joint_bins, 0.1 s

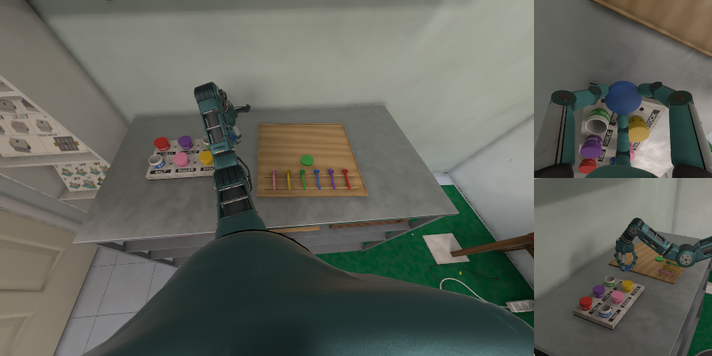R joints -5 53 71 -17 -88 -158, 669 22 96, -2 -1 -100, -93 37 1, 50, tips 0 -33 152, 29 17 152, -30 17 152. Torso joints 575. Base. Camera 98 -15 639, 53 -11 -84, -21 -98 0

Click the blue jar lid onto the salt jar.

120 134 118 129 132 128 61 128 128 128 128 128 128 128 128 128 128 128 128 128
